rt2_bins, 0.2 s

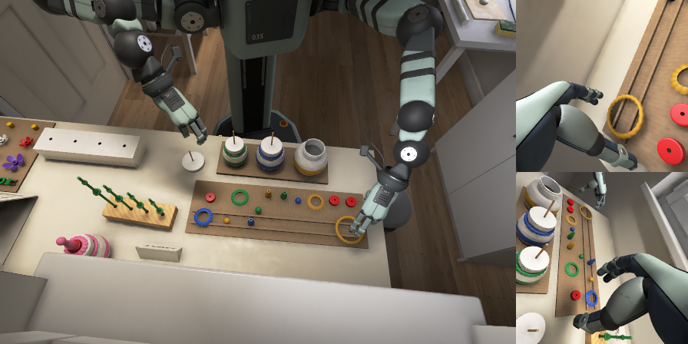R 405 -273 958, 0 1 -100, 85 52 0, 61, tips 12 2 104, 20 76 105, 5 76 105, -8 34 55. L 669 101 827, 0 0 -100, -72 69 0, 81, tips 12 10 103, 20 -89 104, 5 -90 106, -8 -33 56. Base. Camera 817 -226 1478, -45 14 -88, 25 97 2

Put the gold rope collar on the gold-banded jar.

0 122 94 128 128 127 127 62 128 128 128 128 128 128 128 128 128 128 128 128 144 113 120 128 127 127 0 128 128 128 128 128 128 128 128 128 128 128 128 128 128 128
